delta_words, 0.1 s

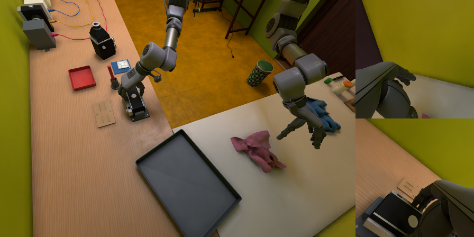R -138 614 449, -1 100 -1, -92 -1 -40, 51, tips 15 12 124, 23 78 125, 5 78 125, -12 43 56, -28 40 51. L 490 485 205, 4 87 -50, -94 20 27, 96, tips 15 12 123, 26 -105 124, 5 -106 125, -16 -106 122, -40 -102 103. Base. Camera 694, 10 87 48, 99 -11 0

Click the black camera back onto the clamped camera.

R right 1 down 9 away 2 tipaway 0 close 15t506551482i498475494m500476493r500500500l500499500 L right 0 B500500500
